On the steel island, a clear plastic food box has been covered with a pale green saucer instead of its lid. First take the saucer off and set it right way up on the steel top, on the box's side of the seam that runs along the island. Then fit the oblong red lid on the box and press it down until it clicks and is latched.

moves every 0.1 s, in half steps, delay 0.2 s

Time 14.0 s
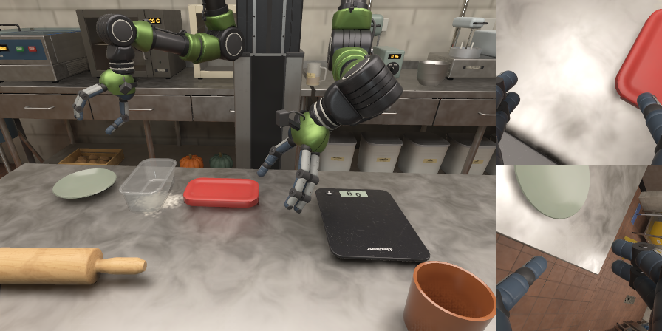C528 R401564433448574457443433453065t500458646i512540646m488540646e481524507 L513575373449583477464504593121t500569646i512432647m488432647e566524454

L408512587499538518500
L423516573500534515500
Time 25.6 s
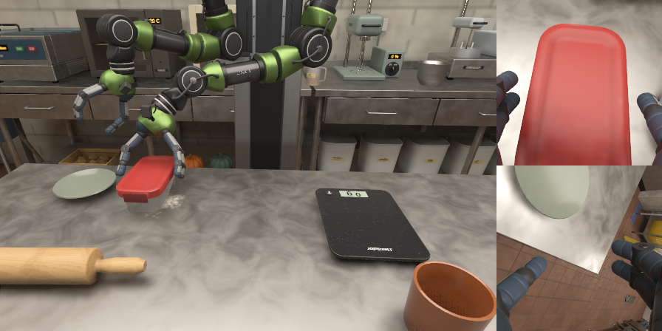C528 R401564432448574457443433453065t500458646i512540646m488540646e481524508 L445580397496574433400501507124t500571645i512430646m488429646e542523468

L544404530
L563408542
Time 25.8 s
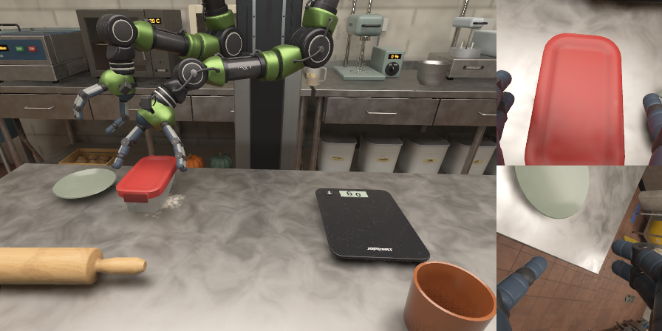C528 R401564432448574457443433453065t500458646i512540646m488540646e481524508 L446575397496574433400501507126t500575645i512426646m488426646e543523469

L574416549
L574424549
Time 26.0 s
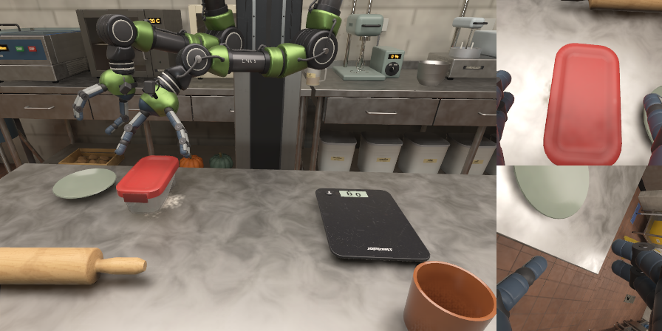C528 R401564432448574457443433453065t500458646i512540646m488540646e481524508 L449567399496574433400501507126t500575645i512426646m488426646e547524471

L563440542
L548456531
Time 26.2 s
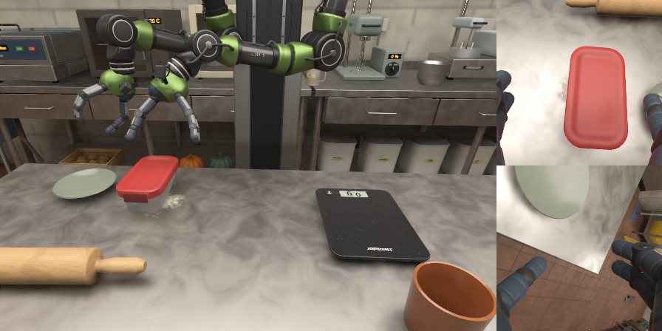C528 R401564432448574457443433453065t500458646i512540646m488540646e481524508 L455560403496574433400501507126t500575645i512426646m488426646e553526474

L530474520
hold
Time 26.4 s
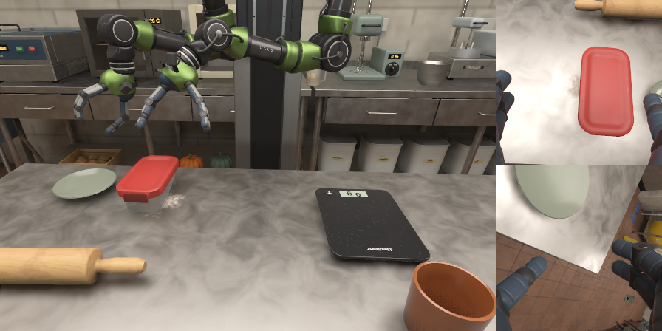C528 R402564433448574457443433453065t500458646i512540646m488540646e481524508 L460555407495574433400501507126t500575645i512426646m488426646e558527476

hold
hold
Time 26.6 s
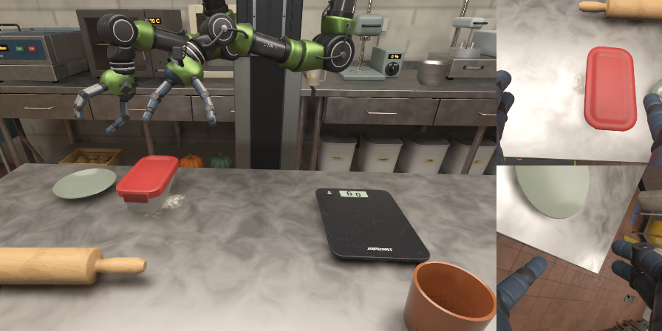C528 R402564433448574457443433453065t500458646i512540646m488540646e481524508 L463553408496574433400501507126t500575645i512426646m488426646e561527477

hold
hold
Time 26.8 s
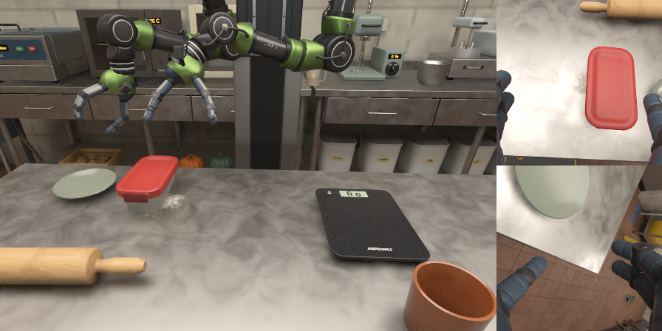C528 R402564432448574457443433453065t500458646i512540646m488540646e481524508 L463553408496574433400501507126t500575645i512426646m488426646e561528477

hold
hold
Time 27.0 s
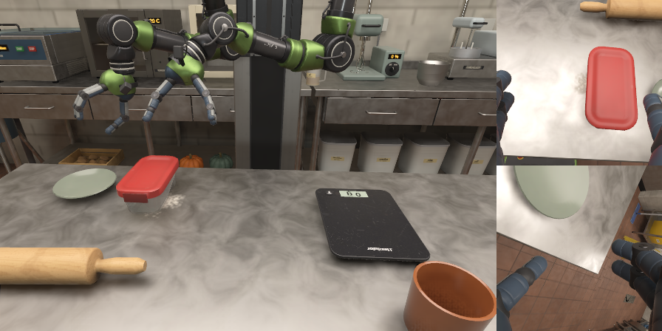C528 R401564432448574457443433453065t500458646i512540646m488540646e481524508 L463553408496574433400501507126t500575645i512426646m488426646e561528477

hold
hold
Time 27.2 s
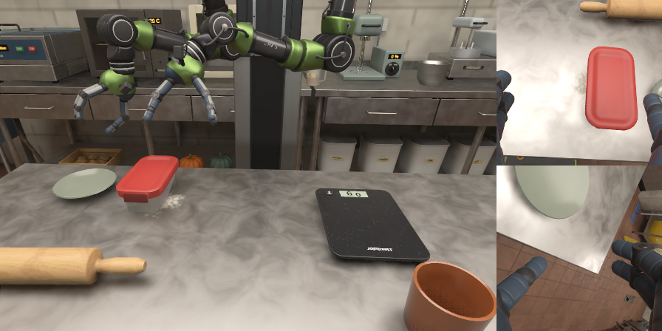C528 R402564432448574457443433453065t500458646i512540646m488540646e481524508 L463553409496574433400501507126t500575645i512426646m488426646e561528478

hold
hold
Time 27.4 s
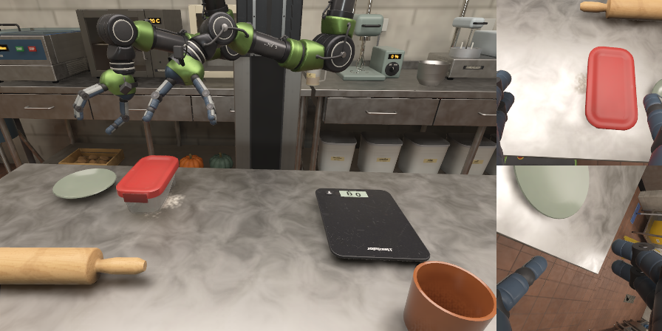C528 R402564432448574457443433453065t500458646i512540646m488540646e481524508 L463553409496574433400501507126t500575645i512426646m488426646e561528477

hold
hold
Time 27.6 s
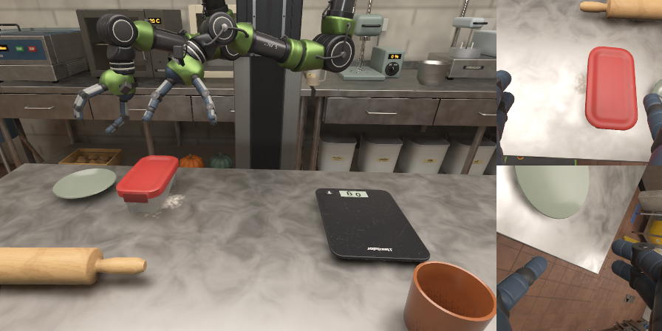C528 R402564432448574457443433453065t500458646i512540646m488540646e481524508 L463553408496574433400501507126t500575645i512426646m488426646e561528477

hold
hold
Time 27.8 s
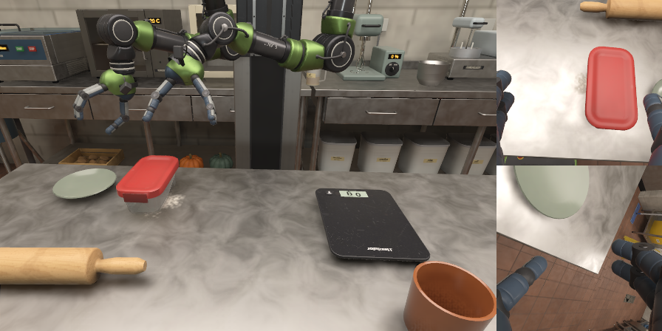C528 R402564432448574457443433453065t500458646i512540646m488540646e481524508 L463553408496574433400501507126t500575645i512426646m488426646e561528477

hold
hold
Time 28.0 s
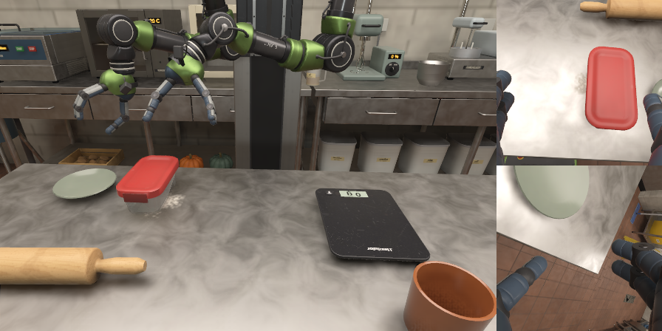C528 R402564432448574457443433453065t500458646i512540646m488540646e481524508 L463553408496574433400501507126t500575645i512426646m488426646e561528477

done
